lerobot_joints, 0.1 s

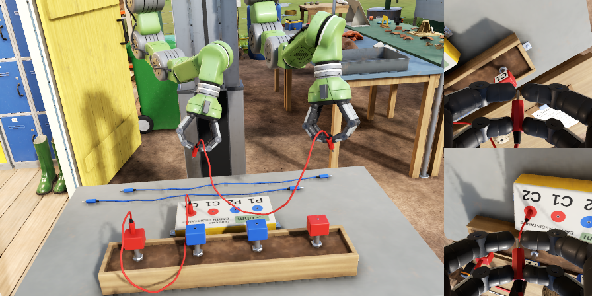R joints -30 -9 71 48 16 -121 -29, 550 -48 216, 36 -29 -89, -2 95 -32, 4, tips 18 -10 130, 18 10 130, -18 12 131, -18 -12 131. L joints 8 18 54 43 41 -118 -90, 676 279 271, 33 2 -94, 50 85 19, 4, tips 18 10 130, 18 -10 131, -18 -12 131, -18 12 131. Torso joints 803. Base. Camera 1466 13 651, -90 1 -43, 4 100 -6
{"right_j1.pos": -30.4, "right_j2.pos": -9.3, "right_j3.pos": 70.7, "right_j4.pos": 47.7, "right_j5.pos": 15.6, "right_j6.pos": -121.2, "right_j7.pos": -28.7, "right_grip.pos": 4, "right_thumb_x.pos": 18.4, "right_thumb_y.pos": -10.2, "right_thumb_z.pos": 130.4, "right_index_x.pos": 18.4, "right_index_y.pos": 10.2, "right_index_z.pos": 130.5, "right_middle_x.pos": -18.4, "right_middle_y.pos": 11.7, "right_middle_z.pos": 131.2, "right_ring_x.pos": -18.4, "right_ring_y.pos": -11.7, "right_ring_z.pos": 131.2, "left_j1.pos": 8.4, "left_j2.pos": 18.1, "left_j3.pos": 54.3, "left_j4.pos": 42.9, "left_j5.pos": 41.2, "left_j6.pos": -117.8, "left_j7.pos": -90.3, "left_grip.pos": 3, "left_thumb_x.pos": 18.4, "left_thumb_y.pos": 10.3, "left_thumb_z.pos": 130.3, "left_index_x.pos": 18.4, "left_index_y.pos": -10.1, "left_index_z.pos": 130.6, "left_middle_x.pos": -18.4, "left_middle_y.pos": -11.7, "left_middle_z.pos": 131.2, "left_ring_x.pos": -18.4, "left_ring_y.pos": 11.8, "left_ring_z.pos": 131.2, "t1.pos": 803.0, "forward.pos": 0.0, "left.pos": 0.0, "turn_left.pos": 0.0}

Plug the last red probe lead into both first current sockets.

{"right_j1.pos": -31.3, "right_j2.pos": -8.1, "right_j3.pos": 65.9, "right_j4.pos": 48.7, "right_j5.pos": 9.4, "right_j6.pos": -111.4, "right_j7.pos": -23.9, "right_grip.pos": 3, "right_thumb_x.pos": 18.4, "right_thumb_y.pos": -10.4, "right_thumb_z.pos": 130.3, "right_index_x.pos": 18.4, "right_index_y.pos": 10.5, "right_index_z.pos": 130.5, "right_middle_x.pos": -18.4, "right_middle_y.pos": 0.3, "right_middle_z.pos": 125.2, "right_ring_x.pos": -18.4, "right_ring_y.pos": -0.6, "right_ring_z.pos": 125.2, "left_j1.pos": 8.4, "left_j2.pos": 19.4, "left_j3.pos": 49.6, "left_j4.pos": 43.4, "left_j5.pos": 40.0, "left_j6.pos": -107.4, "left_j7.pos": -90.1, "left_grip.pos": 3, "left_thumb_x.pos": 18.4, "left_thumb_y.pos": 9.8, "left_thumb_z.pos": 130.4, "left_index_x.pos": 18.4, "left_index_y.pos": -9.9, "left_index_z.pos": 130.5, "left_middle_x.pos": -18.4, "left_middle_y.pos": -0.2, "left_middle_z.pos": 124.2, "left_ring_x.pos": -18.4, "left_ring_y.pos": -0.2, "left_ring_z.pos": 124.2, "t1.pos": 803.0, "forward.pos": 0.0, "left.pos": 0.0, "turn_left.pos": 0.0}
